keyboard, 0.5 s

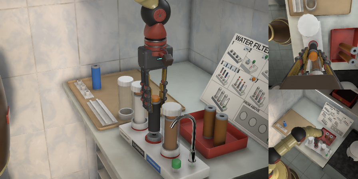R 55 503 984, 0 100 0, 92 0 40, 35. Base. Camera 1471, -1 42 91, 100 1 0

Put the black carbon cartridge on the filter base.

> a1 f15 x35
